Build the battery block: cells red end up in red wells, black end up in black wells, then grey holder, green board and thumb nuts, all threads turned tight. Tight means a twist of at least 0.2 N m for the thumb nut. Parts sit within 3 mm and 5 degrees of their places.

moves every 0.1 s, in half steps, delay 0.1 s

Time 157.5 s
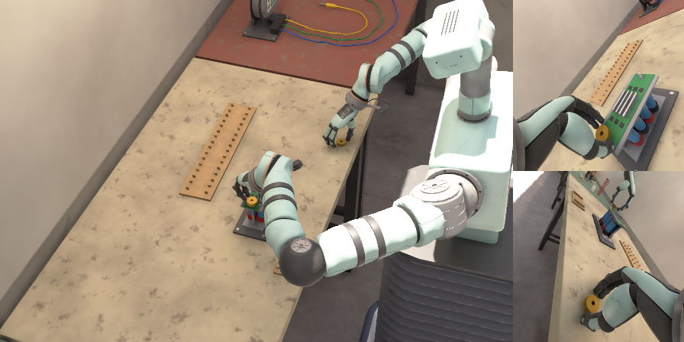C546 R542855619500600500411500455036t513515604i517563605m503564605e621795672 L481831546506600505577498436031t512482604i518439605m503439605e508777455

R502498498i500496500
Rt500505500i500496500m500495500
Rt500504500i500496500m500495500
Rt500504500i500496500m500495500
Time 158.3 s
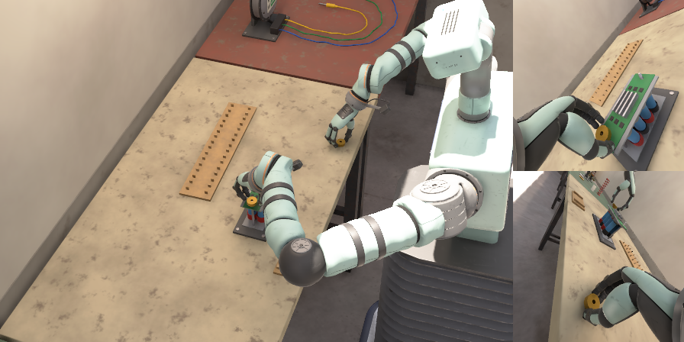C546 R542855619500600500411500455022t513521605i518557605m503553606e621796672 L481831546506600505577498436031t512482604i518439605m503439605e508777455

R502492500t501512497i500493498m500499499
R500484498t501510498i500495499
R494468492500502500500t501509498i500494499m500497499
R485454483500504500500
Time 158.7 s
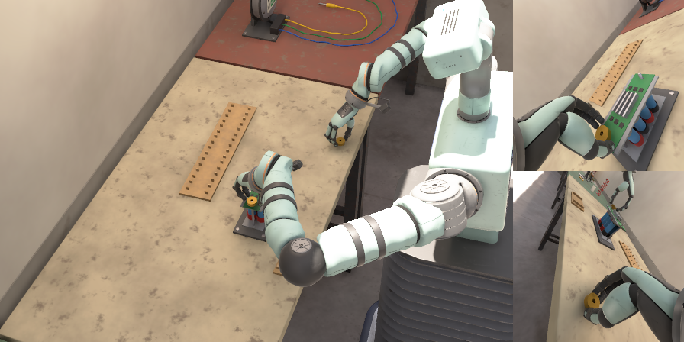C546 R542853619500600500411500455019t513524604i518557605m503553605e621795672 L481831546506600505577498436031t512482604i518439605m503439605e508777455

R468444470500508500500t501509498i500492498
R450438454500514500500
R435436441500518500500t501510498i499491498m501497499
R427434434500518502500t501512497
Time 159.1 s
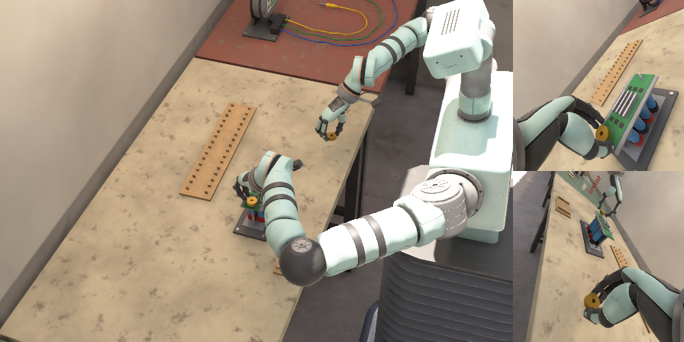C546 R533841611500600500407500463018t513523604i518556605m503553605e610795672 L482831546506600505577498436031t512482604i518439605m503439605e508777455

R423436432500520502500t501513496i499490497m500496498
R420440430500522502500
R420450426500524502500
R418462424500526502500
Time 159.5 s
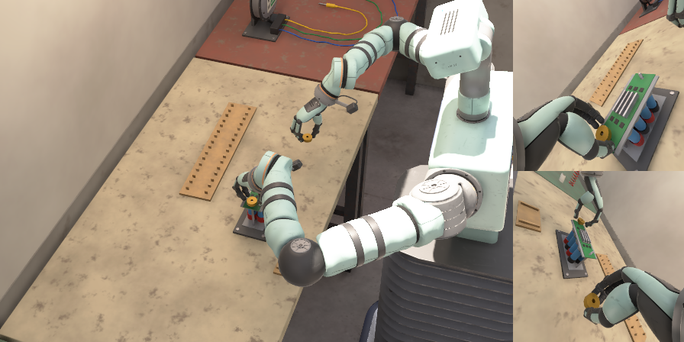C546 R515828596500600500403500478018t513524604i518556605m503552605e583797664 L481831546506600505577498436031t512482604i518439605m503439605e508777455

R418476426500528502500
R423488432498528502500
R437498445498522502500
R456504460500514502500
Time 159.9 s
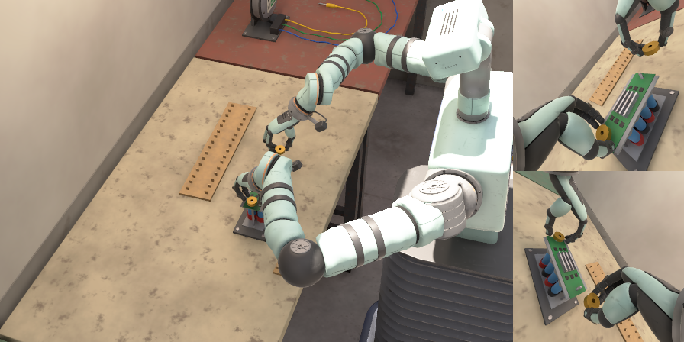C546 R497825581500600500400500497018t513524604i518556605m503552604e559794647 L481831546506600505577498436031t512482604i518439605m503439605e508777455

R477506479500508502500
R492506494
R500502500t501511497i499492498m501498500
R502500502t501509498i499493498m501499500
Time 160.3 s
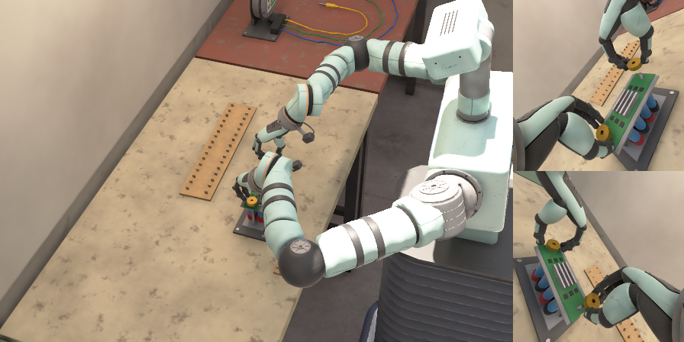C546 R492826576500600501400500503018t513524604i518556605m503552604e553794639 L481831546506600505577499436031t512482604i518439605m503439605e508777455

hold
Ri500493498
hold
R504504500
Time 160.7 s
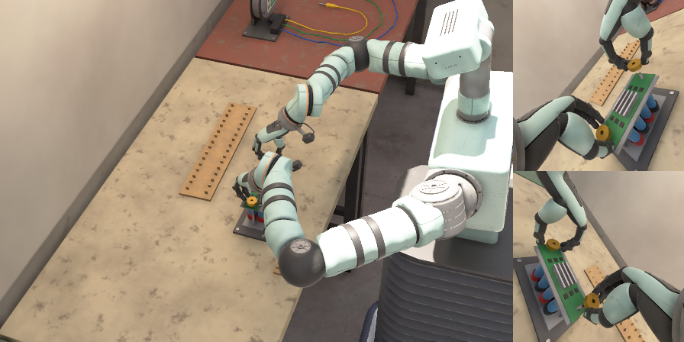C546 R492826576500600501400500502019t513523604i518556605m504553605e553794640 L481831546506600505577499436031t512482604i518439605m503439605e508777455

R506512500
R506518500
R504518500
R504514500
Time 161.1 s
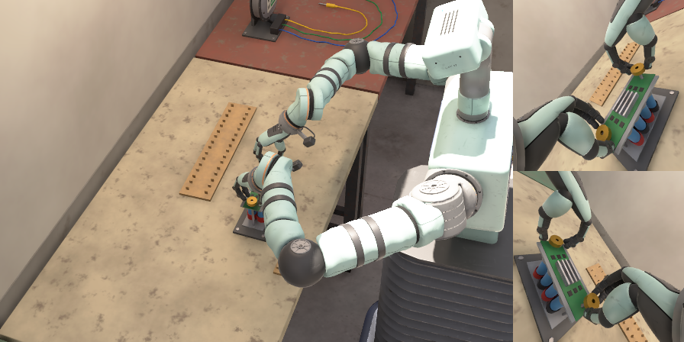C546 R493830576500600500400500502019t513523604i518556605m504553605e554796640 L481831546506600505577499436031t512482604i518439605m503439605e508777455

R504510500
hold
hold
R502496500
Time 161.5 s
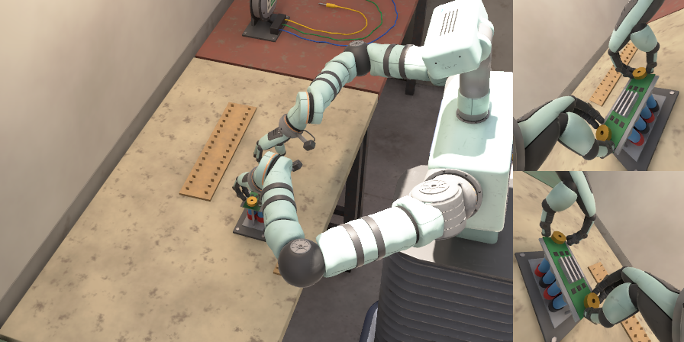C546 R493832576500600501400500503019t513523604i518556605m504553605e555798639 L481831546506600505577499436031t512482604i518439605m503439605e508777455

hold
Rt501507498i499494498 Lt501500500
Rt500502500i500498500m500499500 Lt501495500i500502500m500501500
Rt500499500i500501500m500501500 Lt501499500i500501500
Rt500499500i500502500m500502500 Lt500495500i500503500m500502500
Rt500499500i500502500m500503500 Lt500502500i500500501m500501500
Rt500498500i500503500m500503500 Li500499500
Rt500497500i500503500m500503500 Li500499500
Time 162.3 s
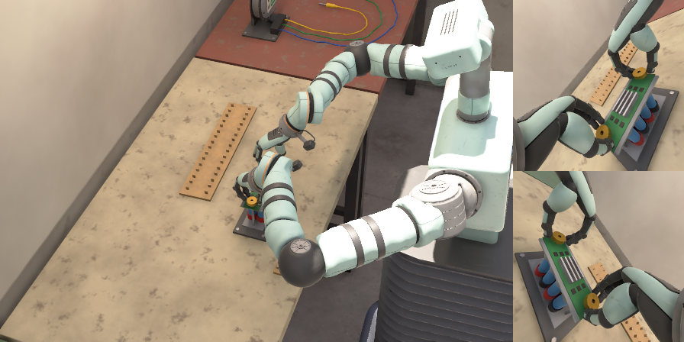C546 R493832576500600500400500502023t512521605i518558605m504555605e554798639 L481831546506600505577499436026t513479604i518441605m503440605e508777455

Ri500501500
Rm500503500
Rm500503500
R504498498 L500498498498500502500
R501496482 L491500488494500508500
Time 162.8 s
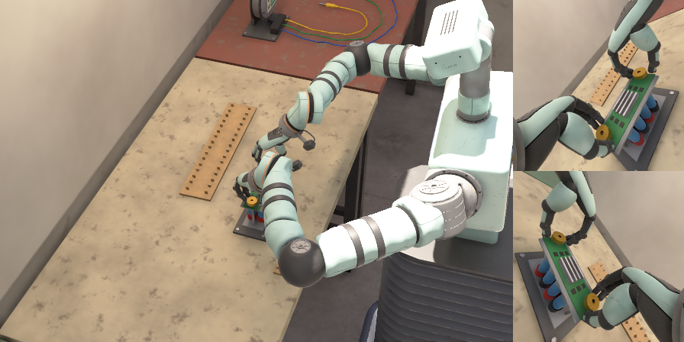C546 R493832576500600501400500502028t512519605i518560605m504560605e554798639 L481831546506600505577499436029t513482604i518440605m503440605e508777455

R500494466 L483502477491500512500
R500496464 L481500473492500508500
R505496474498500500500 L489498479
R518496499 L513498489
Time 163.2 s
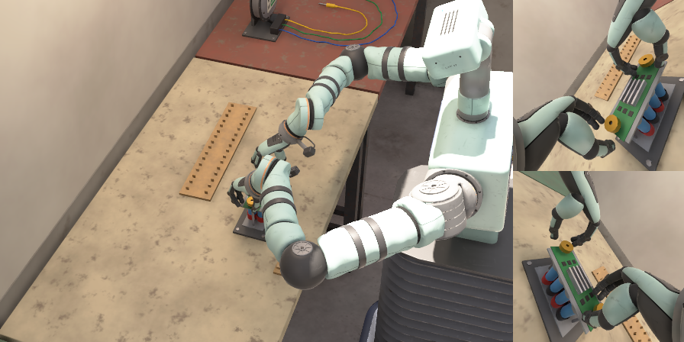C546 R492832570500600500400500503029t512519605i518560605m504560605e552798635 L477832541500600500577500436029t513482604i518440605m503440605e509777454

R531498523 L538496502
R526498545 L547496524
R511498558 L544496542
R495498556m499490498 L533496554i501509499
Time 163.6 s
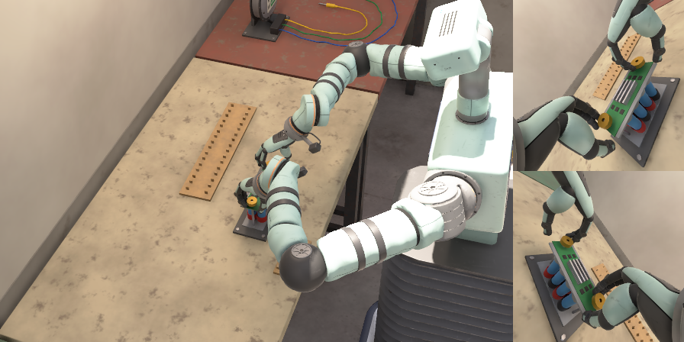C546 R495832574499600500400499502034t512519605i519563606m504568607e554798639 L483832542500600500578501437034t513482604i516430606m503439605e509776453

R482496543i498494499m499492498 L515496553i501512499
R473494511m500498500 L488496533i501504500m502507499
R467496478i500499500m500501500 L462498506i501500500m501502500
R474500453 L453500476i500498500
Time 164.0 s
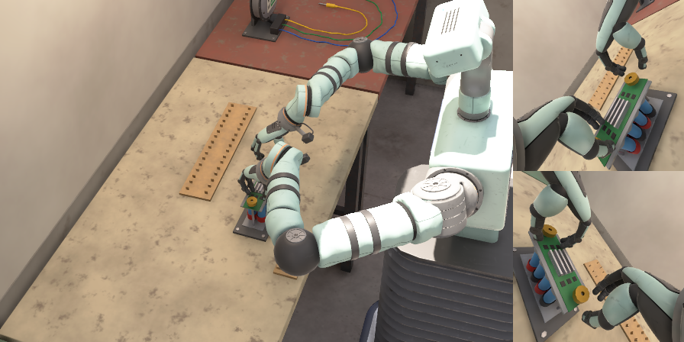C546 R491832581500600499400500503028t512518605i517560605m503559605e557798642 L483831551500600499577500436028t513482604i518442605m504440605e506778461

R491498442m500501500 L460498456m500499500
R515498445t507504500 L479498447t495498500
R528498459t510510500 L495498448t492493500
R533498488 L520500467t493493499
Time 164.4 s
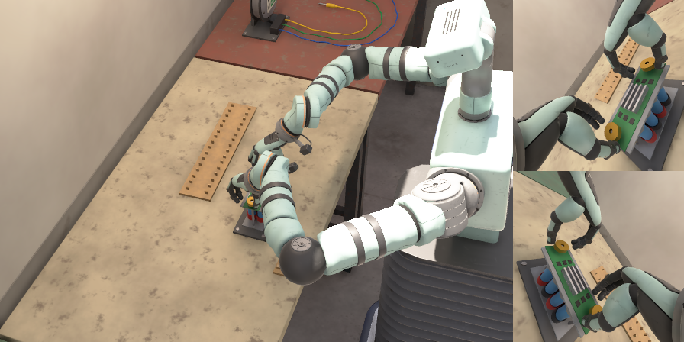C546 R491832570500600500400500502031t511516605i518560605m504560605e552798635 L477832543500600500577500436033t515485605i518440605m504440605e508778456

R537498520t501501500 L542498494t498498500
R528496547t499500500 L549496524
R513496561t499499500 L544494544
R495498556m499491499 L533496556i501507500
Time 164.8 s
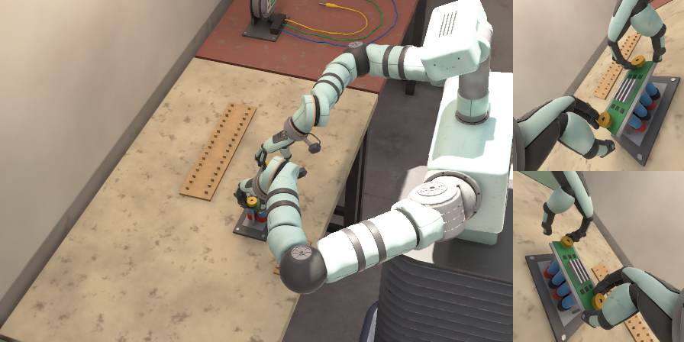C546 R495832574499600500400499502034t513519605i519563606m504568607e554798639 L482832542500600500578501437034t512481605i516431606m504439605e509777453

R482498541m499493499 L515496553i501511499
R472496509i499495499m500498500 L487496531i501504500m501506499
R465496478i500499500 L462498504i501501500m500502500
R474498455m500501500 L453498476i500499500
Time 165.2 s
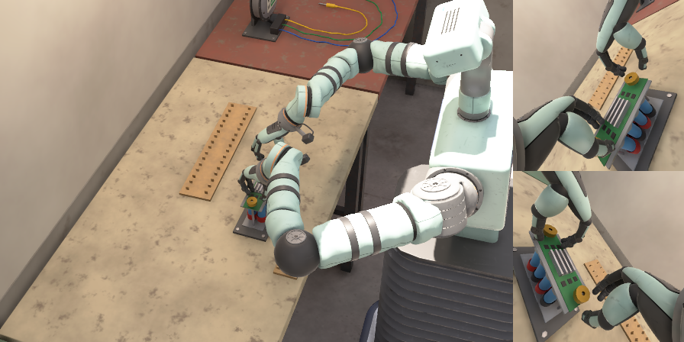C546 R491832581500600499400500503028t513519604i518560605m503559605e557798642 L483832551500600500577500436029t512482605i518441605m504440605e506779461

R491498444 L460498458
R515498445 L479498449t495498499
R528498457t510510500 L495498448t493493499
R533498486t504506500 L520500467t494493499e513488473
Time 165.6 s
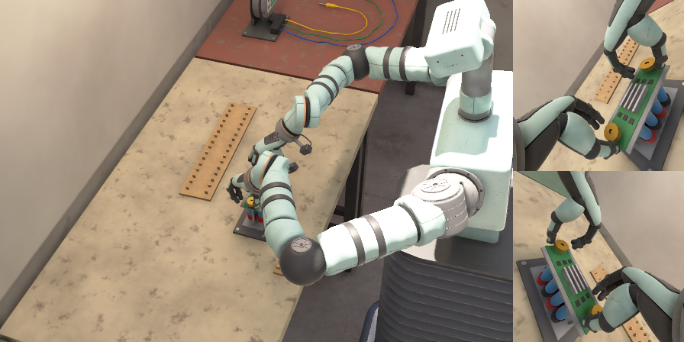C546 R491832571500600500400500502031t511516605i518560606m503560605e552798635 L477832543500600500577500436032t515485605i517440605m504440605e508778456

R537496520t501502500 L542498494t498498500
R530496547t499500500 L549496524
R513498561t499499500 L546496544
R495498558m499491498 L533496556
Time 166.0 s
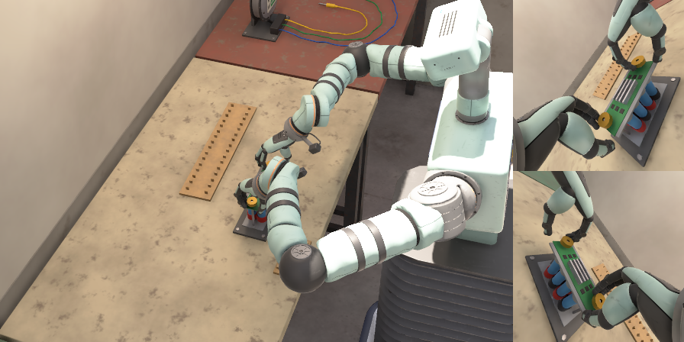C546 R496832574499600500400499502034t513519604i519563606m504568607e555798639 L482832542500600500578501437034t512481605i516431606m503439606e509777453

R482498543i498494499m500493498 L515496553i501511499
R470496509i499495499m500498500 L487494531i501504500m501506498
R465496476i499499500m500501500 L462496504i500501500m500501499
R476498453 L453500476i500499500
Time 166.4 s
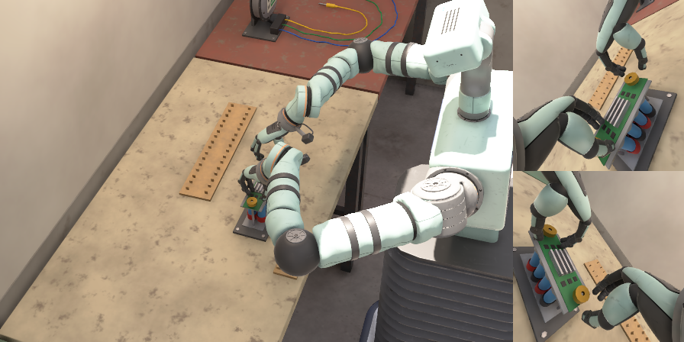C546 R491832581500600499400500502028t513519604i518560605m503559605e557798642 L483832551500600500577500436028t512481605i518441605m504440605e506778461

R491498444i500501500m500501500 L460500458
R513498447t507504500 L477498447
R528498459t510510500 L495500446t492493499
R535498486 L520500467t493492498
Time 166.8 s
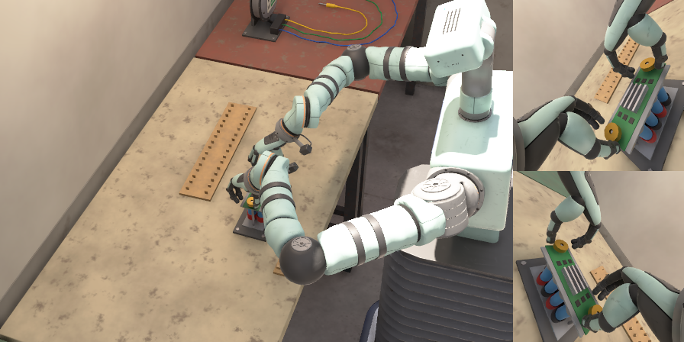C546 R491832571500600500400500502032t511516605i518560605m503560605e552798635 L477832543500600500577500436032t515485605i518440605m503440605e508778456

R537498520t501502500 L542498494t498498499
R528496547t499500500 L549496524t499500500
R513496559t499499500 L546496544
R495498556t499499500m499491498 L533496556
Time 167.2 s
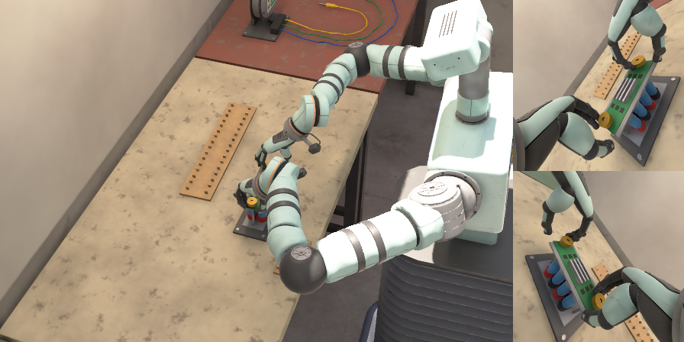C546 R495832574499600500400499502034t513519604i518564606m504568606e555799639 L482832542500600500578501437034t512481604i516431606m503439605e509777453

R482498543i499493499m500493498 L515496553i501511499
R472494509m500498500 L487494531i501504500m501507499
R465496478i500499500 L462498504i500501500m500502500
R474500453m500501501 L453500476i500499500
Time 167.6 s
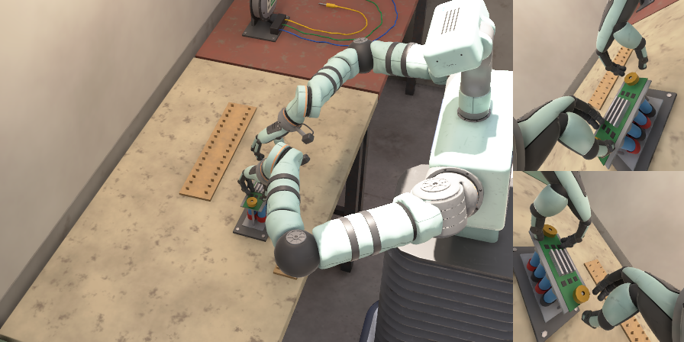C546 R491832581500600499400500503028t513519604i518559605m503559605e557798642 L483832551500600500577500436028t512481604i518441605m503440605e506779461

R491498442 L460500458
R515496445 L477498449
R528498459t510510500 L495498446t492493500
R533500488 L520500467t493492499
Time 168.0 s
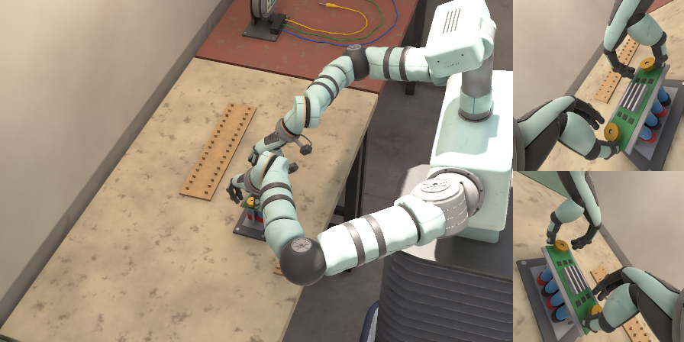C546 R491832571500600500400500502031t511516605i518560605m503560605e552798635 L477832543500600500577500436032t515485605i518440605m503440605e508779456

R537498520t501502500 L542498494t498498499
R528496547 L549494524t499500500
R513496559t499499500e528508537 L546494544
R495498556m499491498 L533496556e478502549
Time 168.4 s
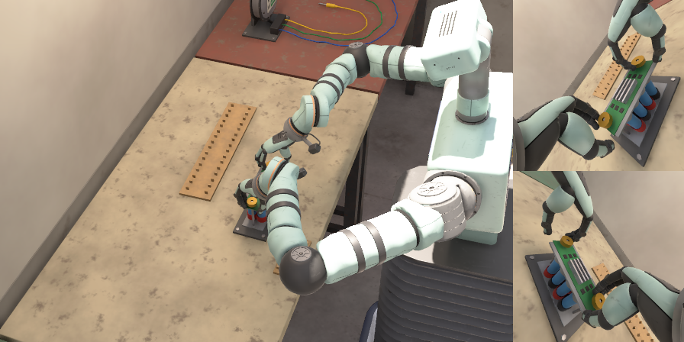C546 R495832574499600500400499502033t513519604i519563606m504567607e555799639 L482832542500600500578501437034t512481604i516431606m503440605e509778453

R482498543i498494499m500493498 L515496553i501511499
R472494509i499495499m500499499 L487494531i501504500m502506499
R467496478i500499500m500501500 L462496504i500501500m501501500
R474498453 L453500476i500499500
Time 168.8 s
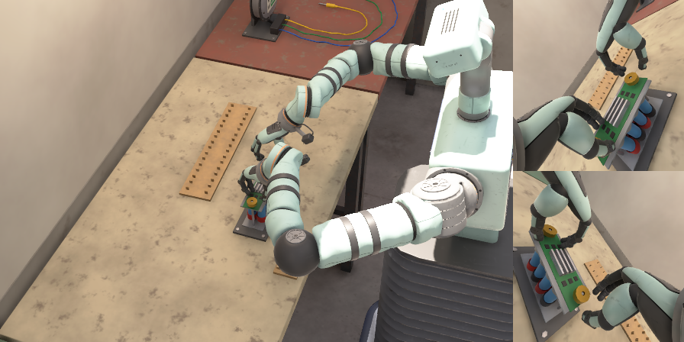C546 R491832581500600499400500503028t513519604i517560605m503559605e557800642 L483832551500600500577500436029t513482605i518441605m504440605e506778461

R491500442 L460500458
R515498445 L477498447i500499500
R528498459t510510500 L495500446t493493499
R533500488t504506500 L520500467t493492499
